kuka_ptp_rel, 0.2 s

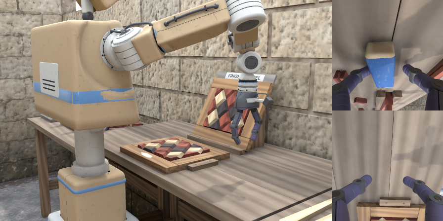R joints 122 49 -131 109 -68 14 -35, 368 -369 212, -1 0 -100, -100 -1 1, 54, tips 0 -36 146, 0 35 147. L joints 65 36 -146 14 -45 24 111, 353 717 20, -11 48 -87, -98 -18 2, 52, tips 0 35 146, 0 -34 147. Torso joints 535. Base. Camera -436 -1094 487, 56 81 -17, 82 -57 -1

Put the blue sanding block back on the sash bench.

R: GRIP(54.0)
L: PTP_REL {A1 0.63, A2 -0.02, A3 0.67, A4 -0.36, A5 -0.37, A6 -0.69, A7 -0.53}
L: GRIP(42.4)
L: SET_thumb({thumb_x 0.0, thumb_y -5.2, thumb_z 0.0})
L: SET_index({index_x 0.0, index_y 4.9, index_z 0.1})
